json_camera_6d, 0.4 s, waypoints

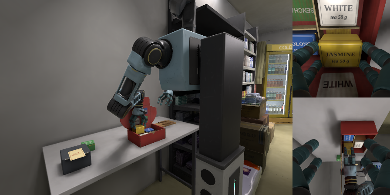R 145 52 1122, -44 86 -25, 59 7 -80, 73, tips 19 -44 131, 19 45 131, -19 44 131, -19 -44 131. L -57 199 937, -3 99 11, -81 4 -59, 66, tips 19 40 131, 19 -43 131, -19 -42 131, -19 40 131. Base. Camera 398, -3 -99 -11
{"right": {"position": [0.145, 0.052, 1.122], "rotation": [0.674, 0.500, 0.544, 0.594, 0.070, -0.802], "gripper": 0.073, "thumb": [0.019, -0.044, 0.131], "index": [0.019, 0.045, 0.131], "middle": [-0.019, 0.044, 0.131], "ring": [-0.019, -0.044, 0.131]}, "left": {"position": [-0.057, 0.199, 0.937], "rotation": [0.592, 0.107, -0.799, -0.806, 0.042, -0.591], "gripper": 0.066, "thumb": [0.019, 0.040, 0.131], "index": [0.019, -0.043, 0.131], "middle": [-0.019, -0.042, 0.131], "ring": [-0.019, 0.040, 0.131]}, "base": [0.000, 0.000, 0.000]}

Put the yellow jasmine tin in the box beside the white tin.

{"right": {"position": [0.146, 0.052, 1.123], "rotation": [0.674, 0.500, 0.543, 0.594, 0.070, -0.802], "gripper": 0.073, "thumb": [0.019, -0.044, 0.131], "index": [0.019, 0.044, 0.131], "middle": [-0.019, 0.044, 0.131], "ring": [-0.019, -0.044, 0.131]}, "left": {"position": [-0.054, 0.233, 0.941], "rotation": [0.591, 0.108, -0.800, -0.805, 0.019, -0.593], "gripper": 0.051, "thumb": [0.019, 0.022, 0.128], "index": [0.019, -0.015, 0.127], "middle": [-0.019, -0.015, 0.127], "ring": [-0.019, 0.015, 0.127]}, "base": [0.000, 0.000, 0.000]}
